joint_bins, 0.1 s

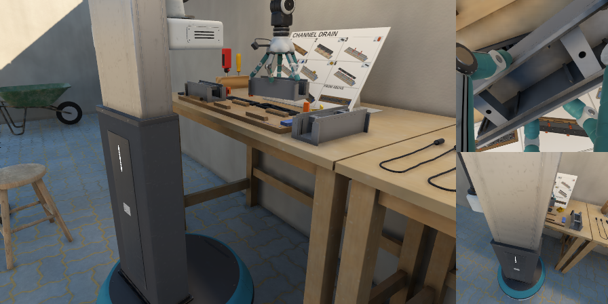R joints 15 25 128 0 27 -17, 455 -106 975, 0 0 -100, 100 3 0, 70, tips 0 -44 147, 104 -34 137, 25 34 146, -25 34 146, -105 -35 136. Torso joints 804. Base. Camera -489 -840 1100, 64 69 -34, 73 -68 -1

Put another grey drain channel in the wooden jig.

128 128 128 128 128 128 89 128 128 128 128 128 128 128 128 128 128 128 128 128 128 128 128 113 137 128
